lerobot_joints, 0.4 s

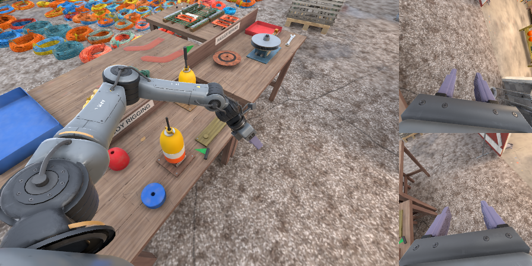R joints 79 32 -58 96 -83 -40 -51, 652 -130 1167, 70 12 -71, 17 -99 0, 70. L joints 75 65 -91 94 -35 7 -64, 600 300 969, 47 -49 -73, -17 -87 47, 42. Torso joints 454. Base. Head 60 53. Camera 196 64 1579, 30 52 -80, 87 -49 0
{"right_j1.pos": 79.0, "right_j2.pos": 31.8, "right_j3.pos": -57.8, "right_j4.pos": 96.0, "right_j5.pos": -83.4, "right_j6.pos": -40.0, "right_j7.pos": -50.8, "right_grip.pos": 74, "left_j1.pos": 75.4, "left_j2.pos": 64.9, "left_j3.pos": -91.0, "left_j4.pos": 93.5, "left_j5.pos": -35.4, "left_j6.pos": 6.8, "left_j7.pos": -64.4, "left_grip.pos": 45, "t1.pos": 454.0, "forward.pos": 0.0, "left.pos": 0.0, "turn_left.pos": 0.0, "pan.pos": 60.4, "tilt.pos": 53.3}

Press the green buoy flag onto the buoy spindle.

{"right_j1.pos": 79.0, "right_j2.pos": 31.8, "right_j3.pos": -57.8, "right_j4.pos": 96.0, "right_j5.pos": -83.4, "right_j6.pos": -40.0, "right_j7.pos": -50.9, "right_grip.pos": 74, "left_j1.pos": 73.9, "left_j2.pos": 64.7, "left_j3.pos": -92.5, "left_j4.pos": 88.0, "left_j5.pos": -46.5, "left_j6.pos": 4.6, "left_j7.pos": -53.9, "left_grip.pos": 45, "t1.pos": 454.0, "forward.pos": 0.1, "left.pos": -0.1, "turn_left.pos": 0.0, "pan.pos": 60.2, "tilt.pos": 53.3}
